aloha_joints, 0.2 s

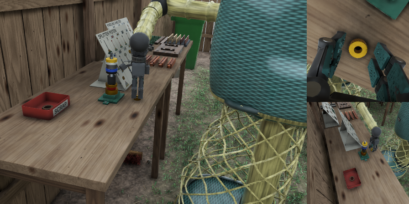R joints 92 11 75 119 -95 -76 83, 479 165 836, 0 0 -100, 43 -90 0, 50. Torso joints 630. Base. Camera -53 1209 1304, 36 -84 -40, -91 -42 6
[1.612, 0.195, 1.301, 2.074, -1.666, -1.325, 1.444, 0.45, 0.630, 0.000, 0.000, 0.000]

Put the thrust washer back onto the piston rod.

[1.621, 0.192, 1.318, 2.118, -1.678, -1.337, 1.510, 0.45, 0.632, 0.000, 0.000, 0.000]
